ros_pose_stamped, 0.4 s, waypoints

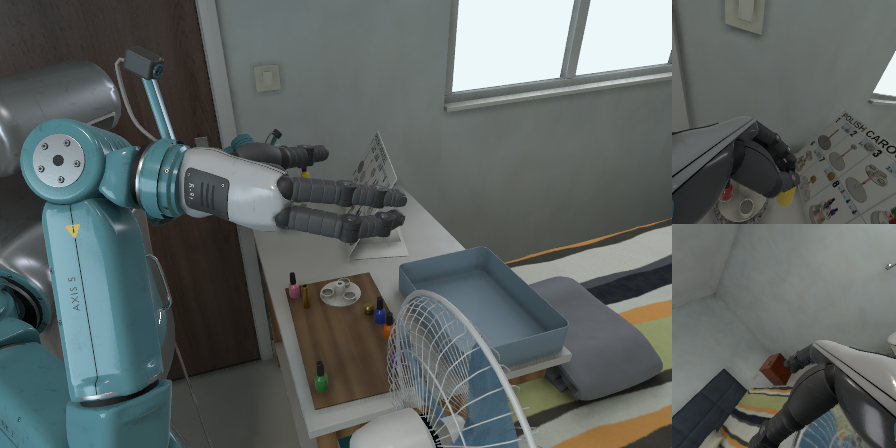R 520 -299 641, 86 48 -18, 48 -87 -6, 96, tips 15 -12 123, 21 106 124, 4 106 125. L 409 689 250, 78 14 -60, 19 -98 1, 9, tips 15 -33 124, 24 -56 125, 6 -57 125. Base. Camera 507 -663 805, 0 87 -50, 100 -3 -5
right_pose: {position: {x: 0.5205, y: -0.2987, z: 0.6410}, orientation: {x: -0.748, y: -0.173, z: -0.614, w: 0.182}}
right_gripper: {position: 0.0960}
right_thumb: {thumb_x: 0.0150, thumb_y: -0.0120, thumb_z: 0.1231}
right_index: {index_x: 0.0212, index_y: 0.1056, index_z: 0.1242}
right_middle: {middle_x: 0.0040, middle_y: 0.1063, middle_z: 0.1253}
left_pose: {position: {x: 0.4091, y: 0.6889, z: 0.2503}, orientation: {x: -0.891, y: -0.086, z: -0.444, w: 0.038}}
left_gripper: {position: 0.0089}
left_thumb: {thumb_x: 0.0153, thumb_y: -0.0329, thumb_z: 0.1243}
left_index: {index_x: 0.0237, index_y: -0.0562, index_z: 0.1251}
left_middle: {middle_x: 0.0057, middle_y: -0.0574, middle_z: 0.1250}
base: {forward: 0.0000, left: 0.0000, turn_left: 0.000}

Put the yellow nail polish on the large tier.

right_pose: {position: {x: 0.5205, y: -0.2988, z: 0.6410}, orientation: {x: -0.748, y: -0.173, z: -0.614, w: 0.182}}
left_pose: {position: {x: 0.3869, y: 0.7752, z: 0.2225}, orientation: {x: -0.882, y: -0.153, z: -0.440, w: 0.075}}
left_gripper: {position: 0.0000}
left_thumb: {thumb_x: 0.0164, thumb_y: -0.0450, thumb_z: 0.1208}
left_index: {index_x: 0.0228, index_y: -0.0520, index_z: 0.1239}
left_middle: {middle_x: 0.0055, middle_y: -0.0505, middle_z: 0.1217}
base: {forward: -0.0003, left: -0.0001, turn_left: 0.000}
